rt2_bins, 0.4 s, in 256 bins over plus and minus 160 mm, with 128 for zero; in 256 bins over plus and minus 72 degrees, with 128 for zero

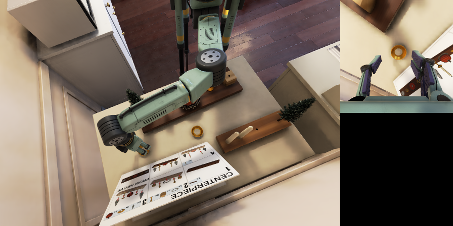R 821 -224 86, -1 1 -100, 39 92 0, 75. Base. Camera 906 7 754, -34 -16 -93, -15 98 -12

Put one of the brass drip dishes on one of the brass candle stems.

0 134 131 103 127 129 133 96 128 128 128
